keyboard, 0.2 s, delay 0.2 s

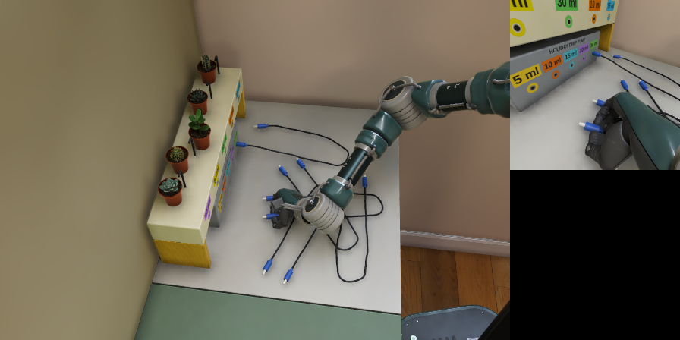R -16 1137 727, -49 87 -4, -7 0 100, 2, tips 17 34 106, 18 57 108, 6 44 70, -10 40 62, -21 39 56. Base. Camera 1134, -4 79 61, 100 5 0

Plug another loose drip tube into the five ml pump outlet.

> a2 r17 w1 x2 middle 0 0 -1 ring 0 1 -1 little -1 1 -1
